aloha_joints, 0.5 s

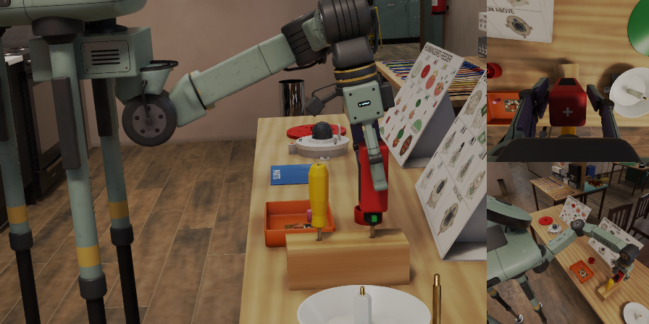R joints -7 112 81 93 77 97 92, 637 -350 978, 17 0 -98, 0 -100 0, 67. Torso joints 603. Base. Camera 491 -1420 1291, -5 96 -26, 100 4 -6
[-0.120, 1.955, 1.409, 1.629, 1.352, 1.695, 1.598, 0.55, 0.603, 0.000, 0.000, 0.000]

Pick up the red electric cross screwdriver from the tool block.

[-0.125, 1.954, 1.406, 1.638, 1.357, 1.688, 1.593, 0.25, 0.603, 0.000, 0.000, 0.000]
